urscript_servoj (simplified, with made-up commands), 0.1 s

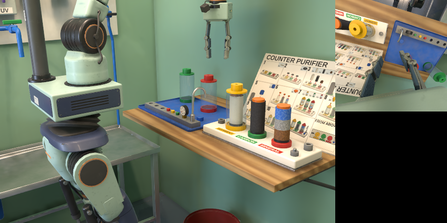R joints -16 27 -28 93 13 64 134, 532 -52 284, -1 -1 -100, -50 87 -1, 56. Torso joints 428. Base. Camera -385 -1095 479, 52 80 -29, 83 -56 -3
servoj([-0.2723, 0.4700, -0.4934, 1.6226, 0.2249, 1.1162, 2.3436])
rq_move(151)
set_torso([0.428])
set_base([0.000, 0.000, 0.0000])

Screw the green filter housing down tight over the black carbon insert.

servoj([-0.3033, 0.4898, -0.4068, 1.5711, 0.1934, 1.1255, 2.1544])
set_base([0.000, 0.000, 0.0001])
